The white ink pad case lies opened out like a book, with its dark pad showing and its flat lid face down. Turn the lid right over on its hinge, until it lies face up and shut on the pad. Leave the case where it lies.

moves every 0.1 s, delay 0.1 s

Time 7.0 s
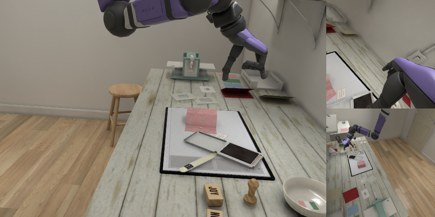C523 R562551436499600500599501516065t515490622i516603619m506536587r491532578l482532571e473518454

B481429566
B478427567
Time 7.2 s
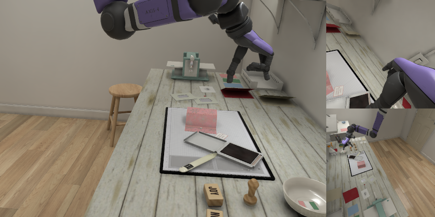C523 R563551432499600500597501525065t515490622i516603619m506536587r491532578l482532571e474518442

B474427568
B469429569
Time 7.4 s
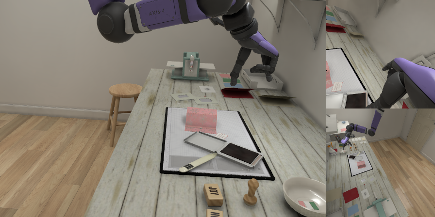C523 R564551427500600500593501537065t515490622i516603619m506536587r491532578l482532571e474518422

B466431569
B464433568
